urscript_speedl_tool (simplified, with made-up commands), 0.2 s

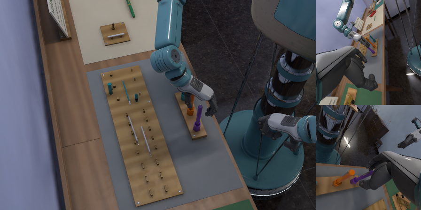R 132 974 671, 3 100 -4, 93 -4 -38, 45, tips 15 17 124, 21 77 125, 5 77 125. L 321 892 507, 0 100 0, 78 0 -62, 29, tips 16 -17 107, 16 -77 108, 6 -44 75. Base. Camera 1097, 0 82 57, 100 0 0

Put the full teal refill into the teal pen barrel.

right: speedl(in_tool([0.001, 0.000, -0.005, 0.00, 0.00, 0.00]), a=5)
right: rq_move(135)
right: set_thumb([0.000, 0.000, 0.000])
right: set_index([0.000, 0.000, 0.000])
right: set_middle([0.000, 0.000, 0.000])
left: speedl(in_tool([0.000, 0.000, 0.000, 0.00, 0.00, 0.00]), a=5)
left: rq_move(178)
left: set_thumb([0.000, 0.000, 0.000])
left: set_index([0.000, 0.000, 0.000])
left: set_middle([0.000, 0.000, 0.000])
set_base([0.000, 0.000, 0.00])
